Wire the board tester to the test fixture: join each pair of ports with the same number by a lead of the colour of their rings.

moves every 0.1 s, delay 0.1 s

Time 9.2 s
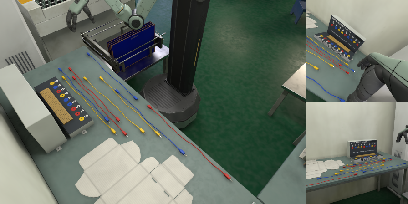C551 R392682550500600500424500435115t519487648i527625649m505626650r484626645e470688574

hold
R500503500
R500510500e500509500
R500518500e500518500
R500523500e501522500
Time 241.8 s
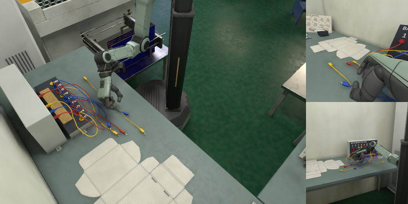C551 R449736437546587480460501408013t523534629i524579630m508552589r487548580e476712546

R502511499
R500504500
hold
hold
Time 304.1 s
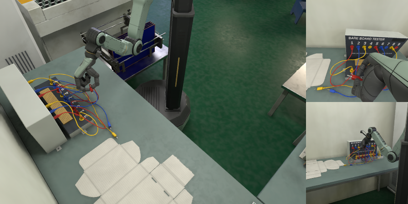C551 R416703439528589464406519474000t522542628i525569631m508554576r487551567e464704527

R455492536502518494500
R455497536502518494500
R454499536502519495500
R454500536502519495500
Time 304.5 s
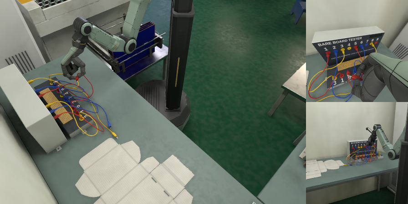C551 R397700455526587457404529500000t522542628i525569631m508554576r487551567e455701529

R455501536501518495500
R454501537501518495500
R454502537502518495500
R455504535502518495500
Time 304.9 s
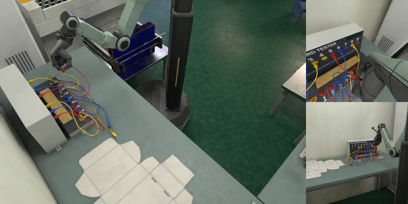C551 R377700470521585452411537527000t522542628i525569631m508554576r487551567e445698533

R456506532501518495500
R458508526501518495500
R460511517501518495500
R462513505501519495500
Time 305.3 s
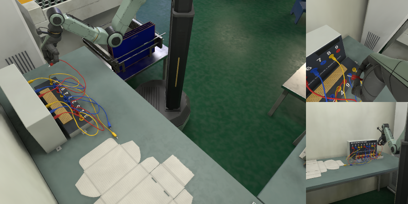C551 R357702484515584448425544550000t522542628i525569631m508554576r487551567e435693536

R466514494502518495500
R470515483502516496500
R473514477501514497500
R476512477501510498500
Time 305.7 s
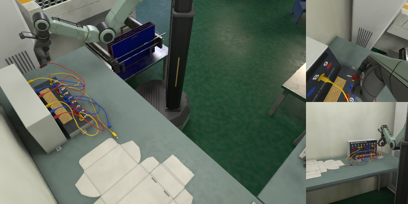C551 R341709483508584447445548568000t522542628i525569631m508554576r487551567e425684532

R479509480500507499500
R484506484500504500500
R489503488
R494501491
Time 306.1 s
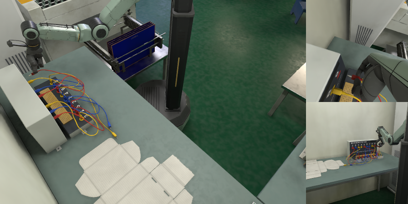C551 R332713475505584447455550574000t522542628i525569631m508554576r487551567e419674526

R497500495
hold
hold
hold
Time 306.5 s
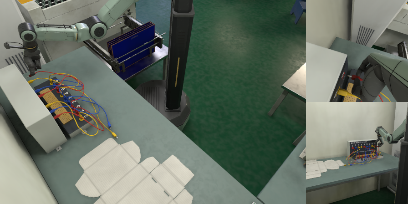C551 R329713473504584447454549574000t522542628i525569631m508554576r487551567e417671524

R498501497
R497501495499499500500
R497500495
R498500498
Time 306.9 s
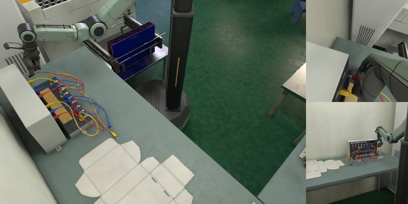C551 R329713471505584446454550574000t522542628i525569631m508554576r487551567e417670524

R498500498
R497499497t506528483
R496499497
R497500497
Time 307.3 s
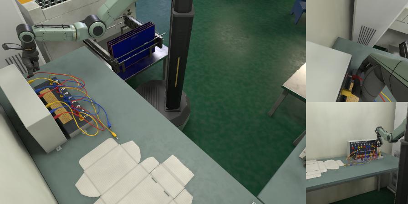C551 R328714470505584446454550573000t522542628i525569631m508554576r487551567e416668523

hold
hold
R496501497
R493500494
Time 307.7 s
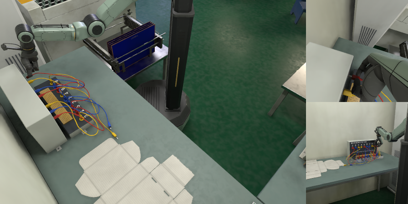C551 R327713470505584446454550573000t522542629i525569631m508554576r487551567e415667523

hold
hold
R498500498
hold
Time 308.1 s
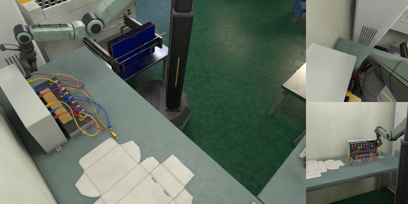C551 R326713469505584446454550573000t522542629i525569631m508554576r487551567e414665522

Rt505521488i504478485
R499500499t502508497i502492496
Rt500499500i499500500
Ri499501500
Rt500499500
